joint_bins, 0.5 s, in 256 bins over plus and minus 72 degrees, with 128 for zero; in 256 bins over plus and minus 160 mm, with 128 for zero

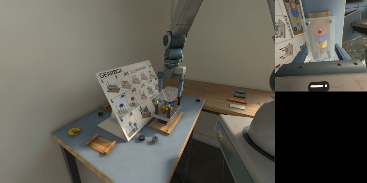R joints 10 21 -36 128 22 36 48, 341 -251 1007, 0 0 -100, -94 35 0, 81. Torso joints 598. Base. Camera 345 320 1231, 24 -90 -37, -97 -25 -1

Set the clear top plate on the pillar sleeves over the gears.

129 129 129 129 129 127 126 165 128 128 128 128
